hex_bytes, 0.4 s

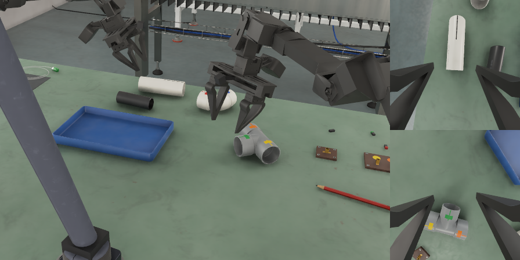R 87 439 821, -19 97 -17, -65 1 76, 66. L -126 445 1139, 46 89 -6, -19 3 -98, 66. Camera 1376, 2 49 87, 100 -5 0

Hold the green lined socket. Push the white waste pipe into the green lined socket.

7DC7FD8257F580A85A000801800800800800800000
